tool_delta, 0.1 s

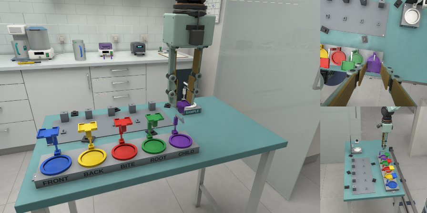R 74 231 588, -1 100 2, 94 0 34, 47. Base. Camera 411, 1 41 91, 100 -2 0

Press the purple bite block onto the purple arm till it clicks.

R502500502500500500491 B500500500
